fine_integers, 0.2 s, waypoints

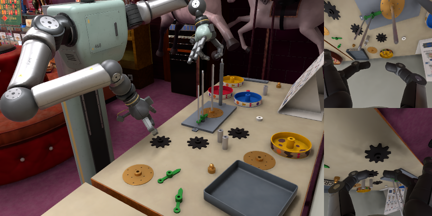R 443 -102 872, 29 38 -88, -71 70 7, 30, tips 0 -29 130, 23 100 131, 0 18 128, -23 100 131. L 552 187 1087, 45 -26 -86, 40 91 -6, 31, tips 0 25 129, 23 -102 129, 0 -24 131, -23 -103 129. Base. Camera 1003 -802 1385, -54 73 -43, 82 57 -6
44346,-10217,87221,-10188,24845,3509,2987,0,-2945,13044,2303,10013,13090,0,1811,12771,-2303,10013,13090,55164,18680,108718,5201,25678,-2307,3122,0,2504,12863,2303,-10238,12923,0,-2388,13066,-2303,-10269,12910,0,0,0

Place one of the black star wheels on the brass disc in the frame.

44483,-9094,84753,-10276,24736,3561,3431,0,-2745,12844,2303,10295,12861,0,2311,12971,-2303,10295,12861,56871,24423,109515,5086,25704,-2288,3164,0,2454,12920,2303,-10229,12988,0,-2376,13093,-2303,-10259,12920,-21,-8,-3
